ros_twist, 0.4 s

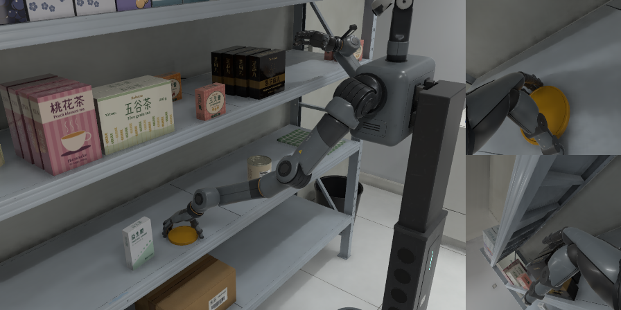R 455 -140 664, -14 99 -6, 94 15 31, 96, tips 17 -13 122, 29 106 124, 6 107 125, -18 107 121. L 600 473 10, 5 -4 -100, -92 -40 -3, 96, tips 17 24 116, 30 -112 120, 6 -115 120, -18 -111 119. Camera -484 1400 976, 61 -68 -41, -75 -66 -2

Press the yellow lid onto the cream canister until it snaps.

right_twist: {linear: {x: 0.000, y: 0.000, z: 0.000}, angular: {x: 0.00, y: 0.00, z: 0.00}}
right_gripper: {position: 0.096}
right_thumb: {thumb_x: 0.000, thumb_y: 0.000, thumb_z: 0.000}
right_index: {index_x: 0.000, index_y: 0.000, index_z: 0.000}
right_middle: {middle_x: 0.000, middle_y: 0.000, middle_z: 0.000}
right_ring: {ring_x: 0.000, ring_y: 0.000, ring_z: 0.000}
left_twist: {linear: {x: 0.001, y: -0.001, z: -0.001}, angular: {x: 0.00, y: 0.00, z: 0.00}}
left_gripper: {position: 0.096}
left_thumb: {thumb_x: -0.001, thumb_y: -0.014, thumb_z: 0.006}
left_index: {index_x: -0.002, index_y: 0.011, index_z: 0.006}
left_middle: {middle_x: 0.000, middle_y: 0.011, middle_z: 0.007}
left_ring: {ring_x: -0.001, ring_y: 0.016, ring_z: 0.004}
